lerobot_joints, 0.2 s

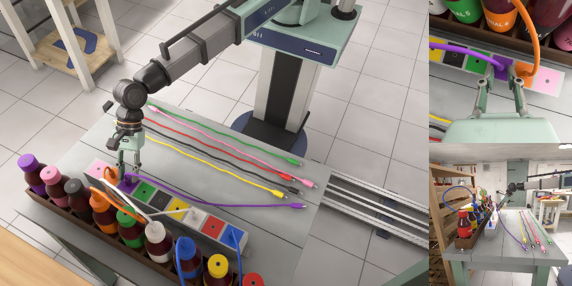R joints 17 84 106 101 24 -56 -44, 808 -157 884, 55 18 -82, 32 -95 0, 27. Torso joints 649. Base. Camera 1108 287 1666, -52 -29 -80, -48 88 -1
{"j1.pos": 17.4, "j2.pos": 84.1, "j3.pos": 106.3, "j4.pos": 100.7, "j5.pos": 23.8, "j6.pos": -56.5, "j7.pos": -44.4, "grip.pos": 28, "t1.pos": 649.3, "forward.pos": 0.0, "left.pos": 0.0, "turn_left.pos": 0.0}

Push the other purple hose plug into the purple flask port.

{"j1.pos": 18.6, "j2.pos": 86.0, "j3.pos": 93.4, "j4.pos": 87.8, "j5.pos": 22.8, "j6.pos": -60.2, "j7.pos": -42.2, "grip.pos": 28, "t1.pos": 649.3, "forward.pos": 0.0, "left.pos": 0.1, "turn_left.pos": 0.0}
